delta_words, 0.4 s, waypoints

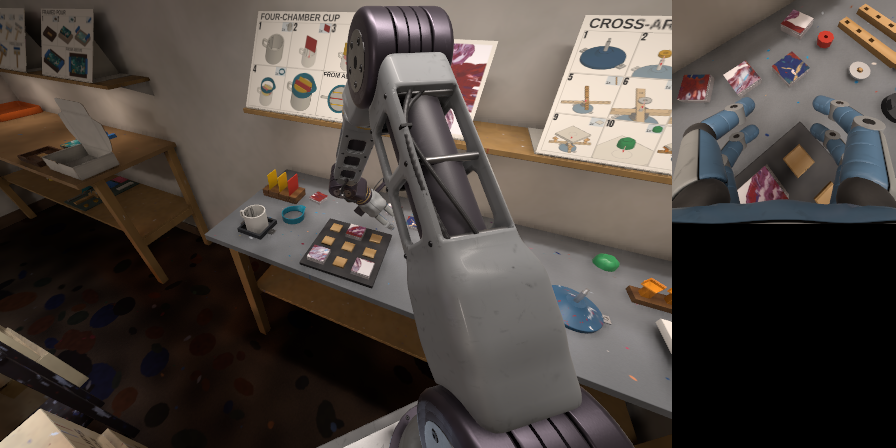R 170 541 690, 60 73 34, 47 2 -88, 64, tips 18 -40 147, 18 40 146, -18 40 147, -18 -40 147. Base. Head -20 40. Camera 625, 0 64 77, 100 0 0

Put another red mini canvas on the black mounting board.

R right 40 down 8 away 96 ccw 27 tipright 1 open 1i500500500m500500500r500500500 B500500500
